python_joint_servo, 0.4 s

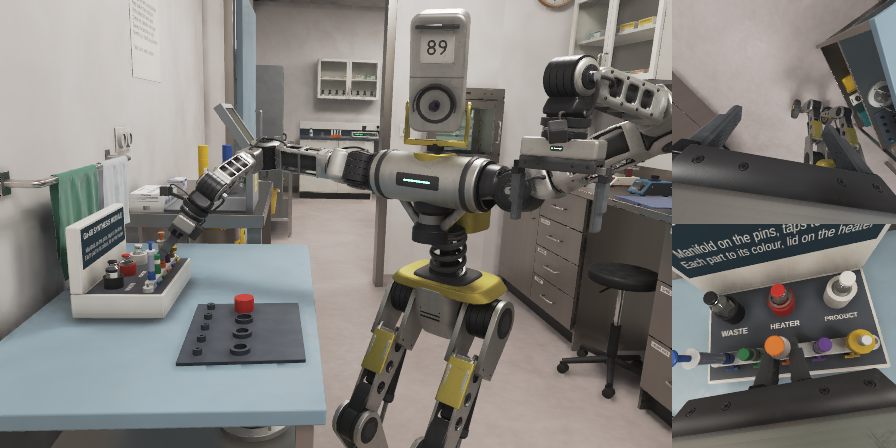R joints 109 73 -120 102 -123 66 78, 504 -466 912, 46 -37 -81, -63 -78 0, 14. L joints 5 119 15 105 124 -100 21, 322 398 1118, 0 0 -100, 0 -100 0, 110. Torso joints 361. Base. Camera 1134 682 1268, -72 -66 -21, -68 74 3
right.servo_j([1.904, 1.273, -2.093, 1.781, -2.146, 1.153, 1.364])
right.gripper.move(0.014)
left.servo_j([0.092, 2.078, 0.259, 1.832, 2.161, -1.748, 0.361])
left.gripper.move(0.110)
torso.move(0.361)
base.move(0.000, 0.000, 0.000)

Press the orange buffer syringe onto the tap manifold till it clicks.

right.servo_j([1.900, 1.274, -2.089, 1.783, -2.139, 1.158, 1.363])
right.gripper.move(0.000)
left.servo_j([0.087, 2.084, 0.265, 1.825, 2.166, -1.750, 0.358])
torso.move(0.359)
